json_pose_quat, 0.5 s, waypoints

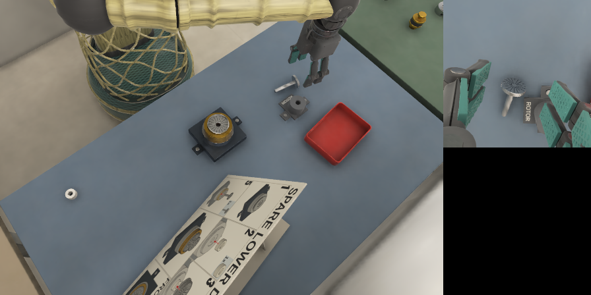R 788 235 73, 0 0 -100, 99 -16 0, 71. Camera 1093 -262 776, -30 24 -92, 55 84 4
{"arm": {"position": [0.788, 0.235, 0.073], "rotation": [0.000, -0.762, -0.647, 0.000], "gripper": 0.071}}

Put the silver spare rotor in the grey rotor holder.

{"arm": {"position": [0.788, 0.239, 0.057], "rotation": [-0.001, -0.763, -0.646, 0.001], "gripper": 0.056}}
